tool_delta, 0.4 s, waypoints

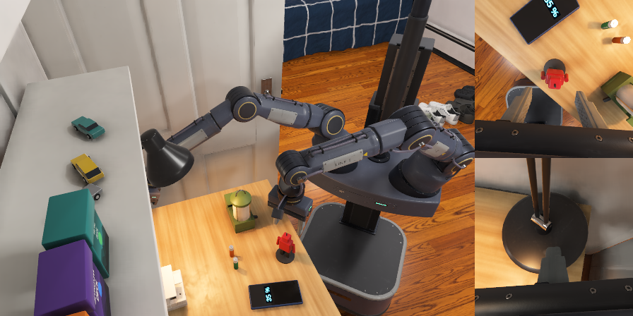R -390 896 752, -48 81 -32, -55 0 83, 0. L 106 799 606, 0 100 0, -84 0 55, 63. Camera 1707, -3 66 75, 100 5 0

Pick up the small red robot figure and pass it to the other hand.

R500500497500499499500 L500500501500500499500
